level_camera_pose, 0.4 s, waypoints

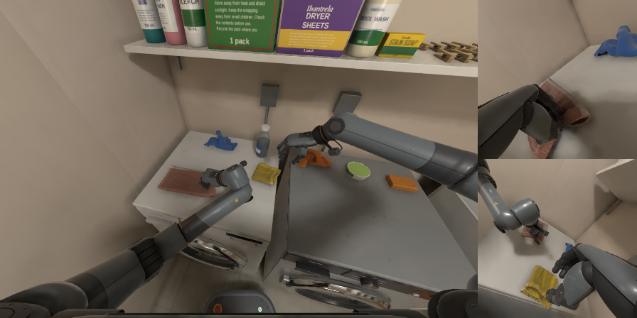R 196 452 440, -11 99 2, -89 -11 45, 31, tips 17 23 124, 26 71 125, 6 71 124, -15 71 121. L -122 608 434, -14 98 16, 89 19 -40, 2, tips 18 -42 120, 25 -61 124, 6 -62 124, -14 -58 121. Base. Head 0 46. Camera 1477, 0 72 70, 100 0 0
R549613360489599502411489545031t500500500i500500500m500500500r500500500 L470652358486598516589519460002t500500500i500500500m500500500r500500500 B500500500 E500500

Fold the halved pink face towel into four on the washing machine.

Ri500499500m500499500r501499500 L468652359486598516590519460000t503479490i499518493m500509497r500502500
